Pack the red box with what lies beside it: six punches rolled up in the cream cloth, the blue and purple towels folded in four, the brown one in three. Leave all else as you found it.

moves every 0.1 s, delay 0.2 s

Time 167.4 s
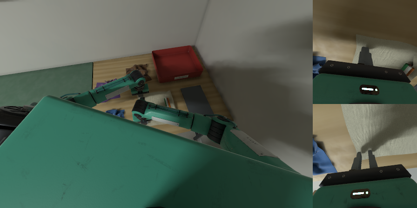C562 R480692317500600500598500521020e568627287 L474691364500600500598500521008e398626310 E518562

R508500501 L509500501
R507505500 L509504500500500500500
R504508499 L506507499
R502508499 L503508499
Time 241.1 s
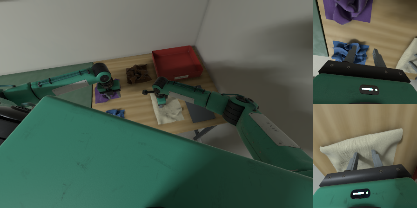C562 R505689350500600500479500598040e580609301 L436665350500600500598500521050e360594298 E518562

R497502498
R497501498
R496501497
R496501497
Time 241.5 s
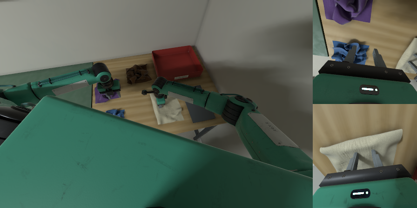C562 R504689349500600500479500598040e579609301 L436665350500600500598500521050e360594298 E518562

R496501497
R495502497
R495502497
R496501497
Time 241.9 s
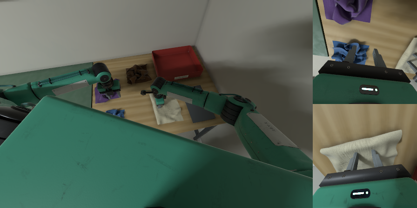C562 R503689349500600500479500598040e578609301 L436665350500600500598500521050e360594298 E518562

R497501497
R496502497
R496502497
R496501497
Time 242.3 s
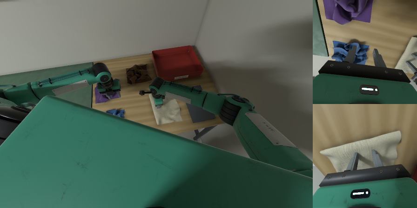C562 R501689349500600500479500598040e577609301 L436665350500600500598500521050e360594298 E518562

R496501497
R495501497
R496501497
R496501498
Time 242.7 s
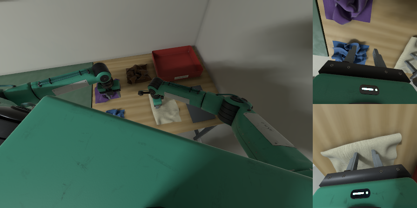C562 R499689348500600500479500598040e575610301 L436665350500600500598500521050e360594298 E518562

R496501498
R496501498
R497501498
R497501497
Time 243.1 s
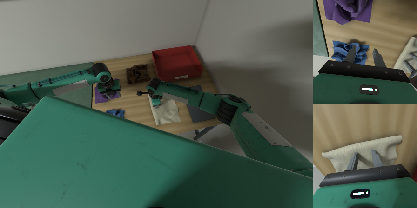C562 R497689348500600500479500598040e574610301 L436665350500600500598500521050e360594298 E518562

R497501497
hold
hold
hold
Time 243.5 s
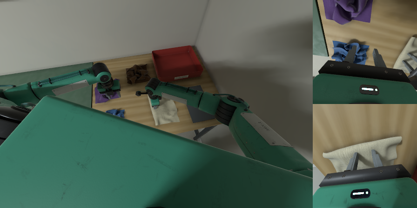C562 R496689347501600500479500598040e573610301 L436665350500600500598500521050e360594298 E518562

hold
R498501498
R497501498
R496501498
R496502498
R496501498
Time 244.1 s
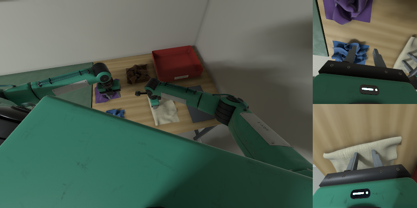C562 R495689347501600500479500598040e572610301 L436665350500600500598500521050e360594298 E518562

R497501498
R497501498
R497501498
R496500498
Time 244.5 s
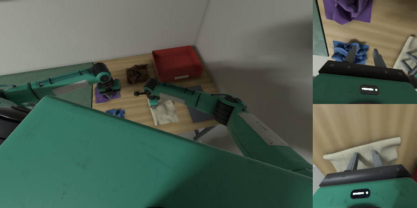C562 R493689347501600500479500598040e571610301 L436665350500600500598500521050e360594298 E518562

R496500498
R496500498
R496500498
R496501497
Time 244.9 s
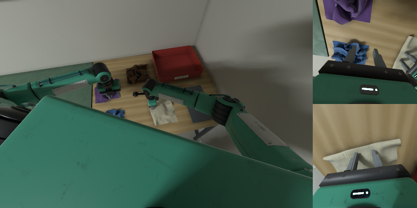C562 R491690346500600500479500598040e569610301 L436665350500600500598500521050e360594298 E518562

R497502497
R497501498
R497501498
R497502498
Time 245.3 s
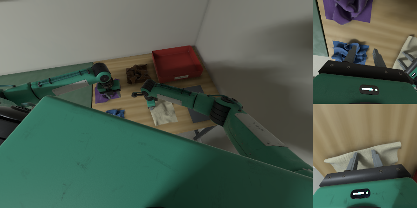C562 R490691346500600500479500598040e568611301 L436665350500600500598500521050e360594298 E518562

hold
hold
R500499499
hold
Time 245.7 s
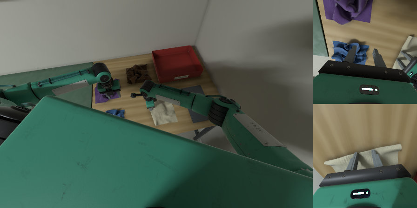C562 R488692346500600500479500598040e566611301 L436665350500600500598500521050e360594298 E518562

hold
R501495499
R501490498
R503487498
R504486496500501500500
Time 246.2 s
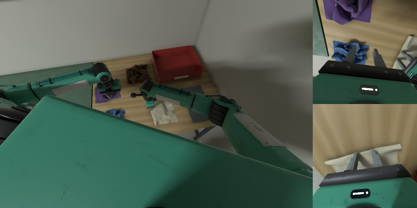C562 R488691346500600500479500598040e566611301 L436665350500600500598500521050e360594298 E518562

R506485495500503500500
R507484494500506500500
R509484493501510500500
R513486491501513500500 L501499499
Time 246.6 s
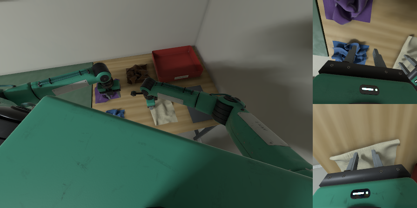C562 R490686345500600500481500598040e570610302 L436665350500600500598500521050e360594298 E518562

R515487488500515501500 L506499500500503500500
R517488487499517501500 L511499501500505500500
R518490487500517500500 L515499502500507500500
R519491487500518500500 L517499502500508500500
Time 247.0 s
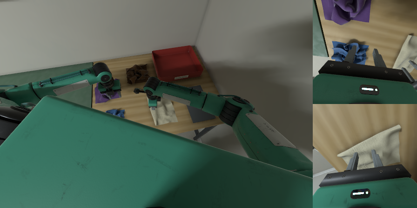C562 R495679341500600501502499600040e577610300 L438665350500600500598500518050e361595298 E518562

R520493486500518500500 L519499502500509500500
R521494485500518500497e521503490 L522500502500510500500
R522495485500518500500 L524500503500511500500
R523496486500519500500 L525500503500512500500
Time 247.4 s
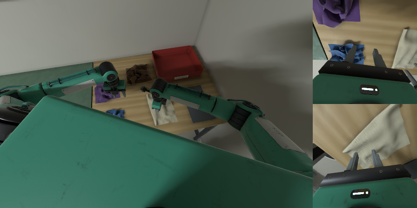C562 R502676336500600501525500597040e586613296 L444665351500600500600500508050e366600301 E518562

R523498486500519500500 L526500504500513500500
R523498486500519500500 L528500503500514500500
R524498487500518500500 L529501503500514500500
R523499487499518500500 L530501503501514500500
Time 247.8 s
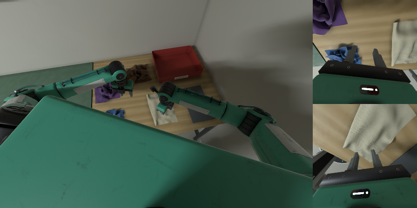C562 R512675330500600501551499586037e596615290 L454665353500600500599500490050e373607307 E518562

R523500488500518500500 L531501503501515500500
R523500488500518500500 L531502503500515500500
R523501489500517500500 L532503503500516500500
R522501491500516500500 L533503503500516500500
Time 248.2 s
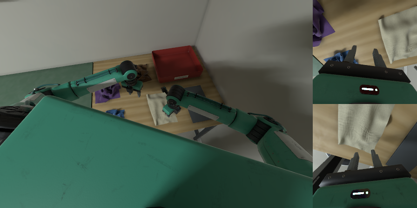C562 R521674325500600500572500569037e604618283 L466666355500600500595500469050e383613313 E518562

R521501491500516500500 L533503502500516500500
R520501492500515500500 L533504502500516500500
R518502493500514500500 L533505501500516500500
R517501495500513500500e512500489 L532506500500516500500
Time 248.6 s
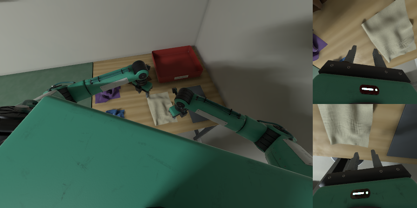C562 R531675321500600500588500547037e611620275 L482668357499600500583500445050e395617319 E518562

R516502495500512500500e512499490 L532506499500515500500
R514501496500510500497 L531507499500515499500
R513501496500509500497 L530508498500515499500
R510501497500507500500 L528508498500515500500
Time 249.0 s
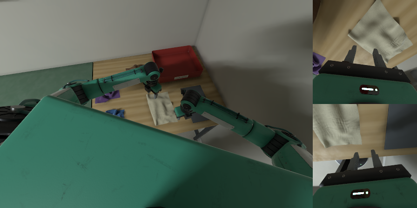C562 R538676319500600500596500529036e616620269 L495671358499600500568500427050e407619324 E518562

R506500498500504500500 L527509496500514500500
L526509496501514500500
L524510495501513500500
L522511494500512500500
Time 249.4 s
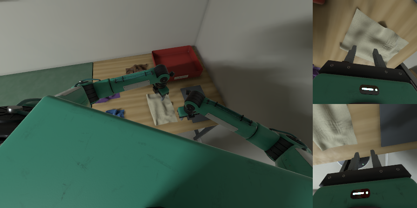C562 R542676319500600500598500521034e618620266 L507675357499600500551500414050e417621328 E518562

L520511494500511499500
L518510494500510499500
L515510493500510500500
L513509493500509500500
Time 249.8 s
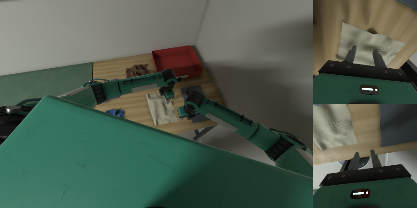C562 R542676319500600500598500521034e618620266 L517680355500600500535500406050e426622329 E518562

L510508494500507500500
L508507494500506500500
L504504496500504500500
L501501498e502497502
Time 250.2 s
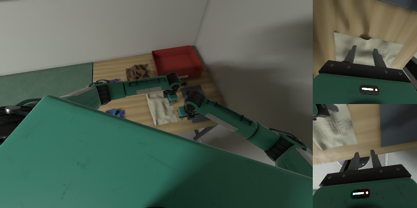C562 R542676319500600500598500521034e618620266 L522684352499600500523500403050e432623329 E518562

hold
hold
hold
hold
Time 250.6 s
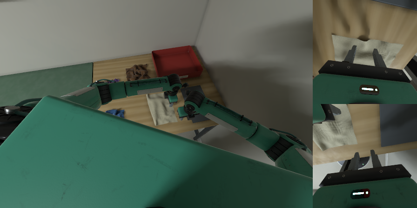C562 R542676319500600500598500521034e618620266 L523685352499600500521500402050e433623329 E518562

L500502499
L501506499500500500496
L502510499
L502511499500500500495
L502512499
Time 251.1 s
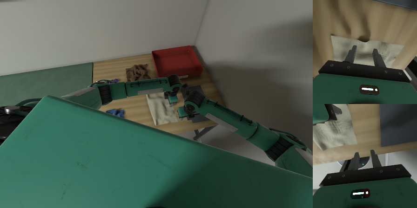C562 R542676319500600500598500521034e618620266 L523687352499600500521500402046e433623329 E518562

L502511499
L502510499
L501507499
L501503499
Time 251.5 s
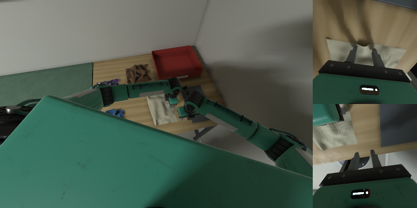C562 R542676319500600500598500521034e618620266 L524693352499600500521500402044e435624328 E518562

L500500499501500499497
L500500499500500499508
L499500499500500500500
hold
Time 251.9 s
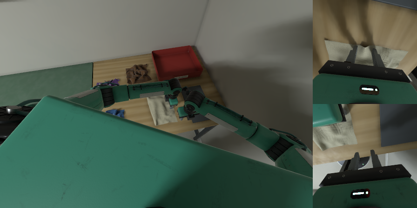C562 R542676319500600500598500521034e618620266 L525694352500600500521500402041e435625327 E518562

hold
L499501500
hold
hold
L499502499
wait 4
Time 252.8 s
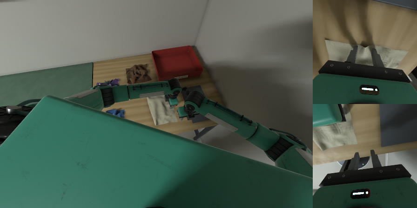C562 R542676319500600500598500521034e618620266 L525694352500600500521500402042e435625327 E518562

L499502500500500500494
hold
L499502499
hold
L499502499500500501494
hold
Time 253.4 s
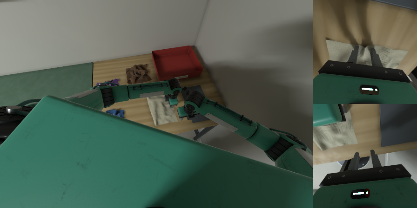C562 R542676319500600500598500521034e618620266 L525694352500600500521500402036e435625327 E518562

hold
L499501499500500500500
L499502499500500500494
hold
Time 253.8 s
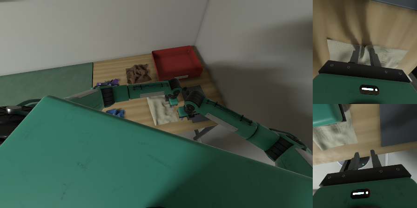C562 R542676319500600500598500521034e618620266 L525694352500600500521500402030e436625327 E518562

hold
hold
L499502499500500500494
hold
hold
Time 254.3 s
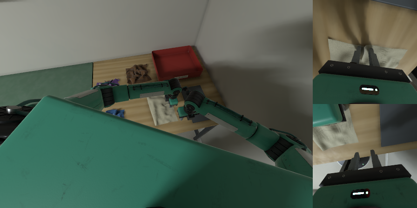C562 R542676319500600500598500521034e618620266 L525694352500600500521500402018e436625327 E518562

hold
L499501499500500500493
hold
L499502499
hold
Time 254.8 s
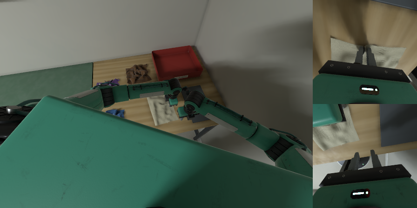C562 R542676319500600500598500521034e618620266 L525694352500600500521500402012e435625327 E518562

L499502499500500501496
hold
hold
hold
L499502499500500500495
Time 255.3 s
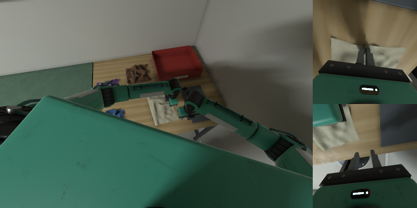C562 R542676319500600500598500521034e618620266 L525694352500600500521500402006e436625327 E518562

hold
hold
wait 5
L498494499500500499500
L496489499500500498500
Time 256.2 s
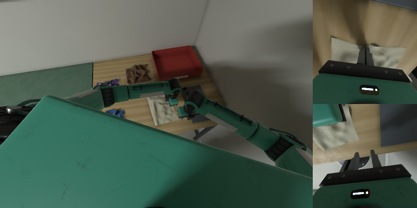C562 R542676319500600500598500521034e618620266 L525694352500600500521500402002e436625327 E518562

L494484498501500497500
L491481497501500497500
L489478497501500497500
L487476497501500496500
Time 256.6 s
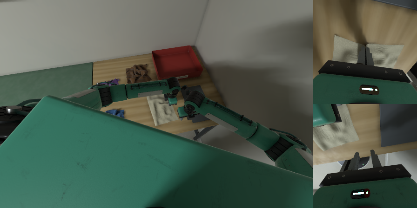C562 R542676319500600500598500521034e618620266 L523690351502600501521500402002e432625327 E518562

L485476496501500495500
L481476495500500495500
L478476494500500495500
L476476494501500495500
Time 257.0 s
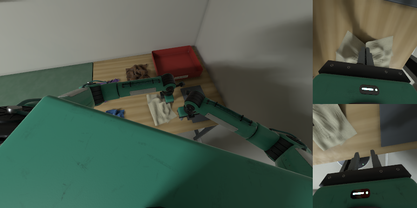C562 R542676319500600500598500521034e618620266 L518680350508600503521501402002e422622327 E518562

L473478494501500495500
L471479494501500495500
L469482493501500494500
L469483492501500494500
